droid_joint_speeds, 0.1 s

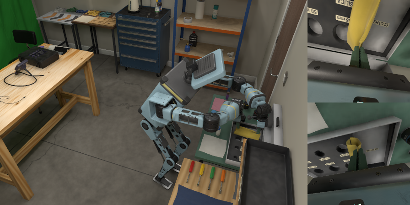R joints 126 1 -97 85 84 -79 72, 515 84 913, 24 6 -97, -23 97 0, 2. L joints 122 14 -93 59 90 -87 58, 653 109 912, 7 1 -100, -22 98 0, 2. Torso joints 377. Base. Camera 711 -1328 2192, -43 64 -63, 83 55 0

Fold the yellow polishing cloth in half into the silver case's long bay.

[-0.09, -0.19, -0.03, -0.14, -0.07, 0.03, 0.06, 1.00, -0.08, 0.20, -0.01, 0.21, -0.06, 0.06, 0.02, 1.00, 0.000, 0.000, 0.000, 0.00]
